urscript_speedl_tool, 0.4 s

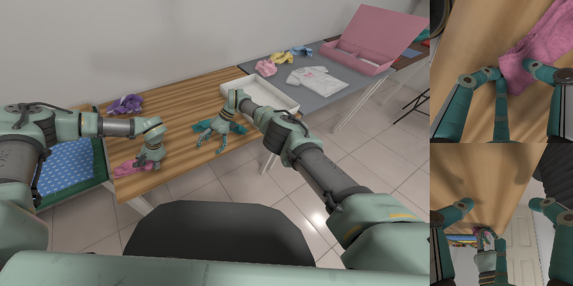R -30 588 453, -48 82 -32, 13 -29 -95, 89, tips 0 -53 147, 46 26 146, -46 26 147. L -272 627 372, -27 96 -1, -96 -27 -3, 26, tips 0 43 147, 8 -5 147, -9 -5 147. Base. Head 3 52. Camera 1424, 0 79 62, 100 0 0

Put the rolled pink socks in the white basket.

speedl(in_tool([0.000, 0.000, 0.000, 0.00, 0.00, 0.00]), a=5) # right
rq_move(93) # right
set_thumb([0.000, 0.000, 0.000]) # right
set_index([0.000, 0.000, 0.000]) # right
set_middle([0.000, 0.000, 0.000]) # right
speedl(in_tool([-0.002, 0.014, 0.002, -0.10, 0.00, 0.00]), a=5) # left
rq_move(218) # left
set_thumb([0.000, -0.014, 0.000]) # left
set_index([0.000, 0.000, 0.000]) # left
set_middle([0.000, 0.000, 0.000]) # left
set_base([0.000, 0.000, 0.000])
set_head([0.00, 0.00])
